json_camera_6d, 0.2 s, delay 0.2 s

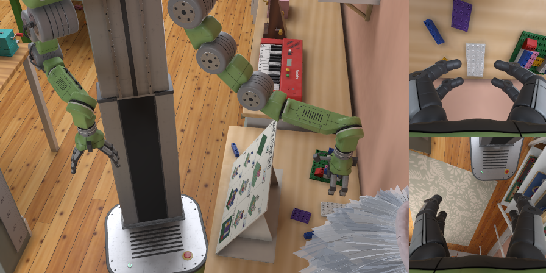R -372 91 1678, 2 74 67, 98 -14 12, 126, tips 18 -74 147, 18 74 147, -18 74 147, -18 -74 147. L 441 164 1667, 1 73 68, 15 -67 72, 54, tips 19 35 134, 18 -35 134, -18 -35 134, -18 34 134. Base. Camera 2109, -2 -73 -68
{"right": {"position": [-0.372, 0.091, 1.678], "rotation": [-0.182, -0.661, 0.728, 0.983, -0.136, 0.122], "gripper": 0.126, "thumb": [0.018, -0.074, 0.147], "index": [0.018, 0.074, 0.147], "middle": [-0.018, 0.074, 0.147], "ring": [-0.018, -0.074, 0.147]}, "left": {"position": [0.441, 0.164, 1.667], "rotation": [-0.989, -0.091, 0.117, 0.148, -0.674, 0.724], "gripper": 0.054, "thumb": [0.019, 0.035, 0.134], "index": [0.018, -0.035, 0.134], "middle": [-0.018, -0.035, 0.134], "ring": [-0.018, 0.034, 0.134]}, "base": [0.000, 0.000, 0.000]}

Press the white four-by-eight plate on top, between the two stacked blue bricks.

{"right": {"position": [-0.372, 0.095, 1.675], "rotation": [-0.181, -0.665, 0.725, 0.983, -0.137, 0.120], "gripper": 0.126, "thumb": [0.018, -0.074, 0.147], "index": [0.018, 0.074, 0.147], "middle": [-0.018, 0.074, 0.147], "ring": [-0.018, -0.074, 0.147]}, "left": {"position": [0.440, 0.167, 1.664], "rotation": [-0.989, -0.091, 0.118, 0.149, -0.677, 0.721], "gripper": 0.053, "thumb": [0.019, 0.035, 0.134], "index": [0.018, -0.035, 0.134], "middle": [-0.018, -0.034, 0.134], "ring": [-0.018, 0.034, 0.134]}, "base": [0.001, 0.000, 0.000]}
